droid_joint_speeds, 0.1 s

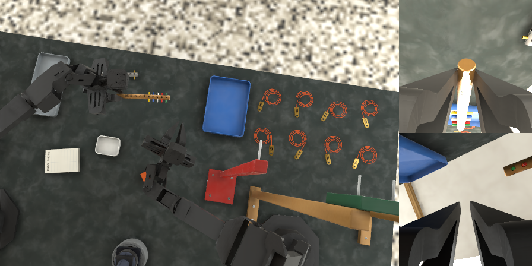R joints 69 27 101 -81 74 143, 399 -116 123, 93 -22 -29, 31 91 29, 9. L joints 38 35 64 19 65 -54, 475 69 108, 3 -41 -91, 100 6 1, 13. Camera 247 -185 965, 16 1 -99, 9 -100 0

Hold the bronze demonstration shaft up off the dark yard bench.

[-0.01, 0.17, 0.17, -0.77, -0.08, -0.16, 0.86, 0.00, 0.11, -0.26, 0.02, 0.17, -0.09, 0.87]
